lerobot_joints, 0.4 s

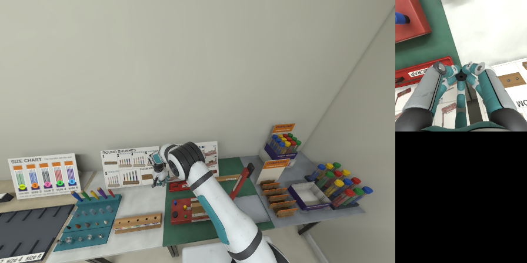R joints -34 57 78 0 45 13, 586 363 117, 1 1 -100, 93 37 1, 19, tips 0 -17 146, 16 -6 146, 10 14 147, -11 14 147, -16 -5 146. Torso joints 756. Base. Camera 30 180 957, 80 -9 -60, -11 -99 0
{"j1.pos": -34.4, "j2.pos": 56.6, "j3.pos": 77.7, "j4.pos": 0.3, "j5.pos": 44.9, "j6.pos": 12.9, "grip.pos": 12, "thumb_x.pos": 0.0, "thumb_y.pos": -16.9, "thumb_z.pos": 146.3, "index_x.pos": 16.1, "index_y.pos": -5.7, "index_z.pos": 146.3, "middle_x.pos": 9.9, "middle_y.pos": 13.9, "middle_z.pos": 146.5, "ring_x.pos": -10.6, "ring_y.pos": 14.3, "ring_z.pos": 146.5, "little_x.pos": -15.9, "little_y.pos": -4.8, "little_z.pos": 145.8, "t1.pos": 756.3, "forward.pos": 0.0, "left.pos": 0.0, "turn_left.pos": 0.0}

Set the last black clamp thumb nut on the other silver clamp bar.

{"j1.pos": -31.3, "j2.pos": 43.9, "j3.pos": 100.5, "j4.pos": 0.4, "j5.pos": 35.4, "j6.pos": -26.5, "grip.pos": 2, "thumb_x.pos": 0.0, "thumb_y.pos": -3.6, "thumb_z.pos": 138.9, "index_x.pos": -1.7, "index_y.pos": 1.1, "index_z.pos": 135.3, "middle_x.pos": -1.2, "middle_y.pos": -2.2, "middle_z.pos": 135.3, "ring_x.pos": 0.8, "ring_y.pos": -1.5, "ring_z.pos": 135.3, "little_x.pos": 1.0, "little_y.pos": -1.3, "little_z.pos": 135.7, "t1.pos": 756.3, "forward.pos": -0.1, "left.pos": 0.2, "turn_left.pos": 0.0}
